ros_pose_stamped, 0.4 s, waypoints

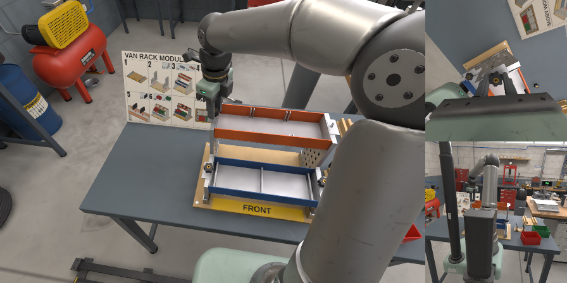R 460 220 257, 0 0 -100, 91 -40 0, 29. Base. Camera 7 161 681, 62 9 -78, 14 -99 0
pose: {position: {x: 0.4598, y: 0.2195, z: 0.2570}, orientation: {x: -0.838, y: -0.546, z: 0.001, w: 0.002}}
gripper: {position: 0.0291}
base: {forward: 0.0000, left: 0.0000, turn_left: 0.000}

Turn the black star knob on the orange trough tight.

pose: {position: {x: 0.4599, y: 0.2195, z: 0.2570}, orientation: {x: -0.842, y: -0.539, z: 0.001, w: 0.002}}
gripper: {position: 0.0401}
base: {forward: 0.0000, left: 0.0002, turn_left: 0.000}
